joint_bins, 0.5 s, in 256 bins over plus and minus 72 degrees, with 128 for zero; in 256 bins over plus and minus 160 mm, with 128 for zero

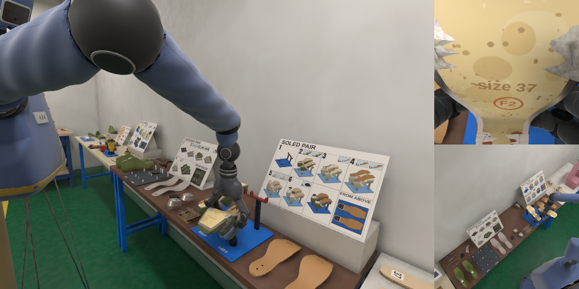R joints 107 50 -124 103 -64 5 20, 764 -375 120, 4 3 -100, -51 86 0, 47, tips 0 -37 163, 15 34 160, -15 31 159. Torso joints 743. Base. Camera 464 -1004 537, 36 91 -19, 93 -37 3

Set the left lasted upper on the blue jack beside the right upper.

133 123 122 122 127 134 63 54 128 128 129 128 128 128 128 128 128 128 128 128 128
